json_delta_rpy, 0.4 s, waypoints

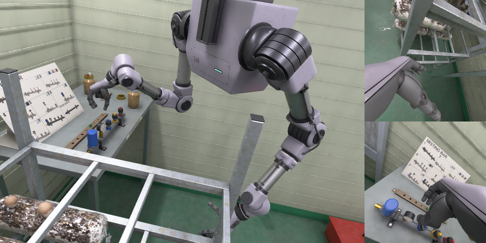R 348 -356 1079, 0 0 -100, 74 -68 0, 35, tips 15 22 124, 23 72 125, 5 71 125, -11 40 66, -27 38 60. L 49 136 758, 29 -85 -44, -56 -52 64, 96, tips 15 12 123, 26 -105 124, 5 -106 125, -16 -106 122, -40 -102 103. Base. Camera 549 579 1546, -50 -72 -48, -85 50 13

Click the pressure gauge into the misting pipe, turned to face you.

{"done": true}
